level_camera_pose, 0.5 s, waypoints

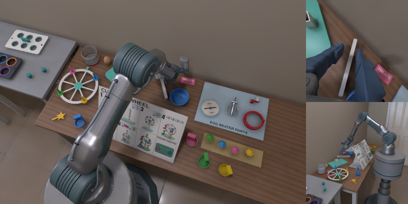R 27 1085 697, -10 83 54, 98 0 19, 36. Base. Camera 1161, -3 90 43, 100 3 0
R507771424490583554598500519036 B500500500

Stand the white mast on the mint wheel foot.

R506786424490583555598499519036
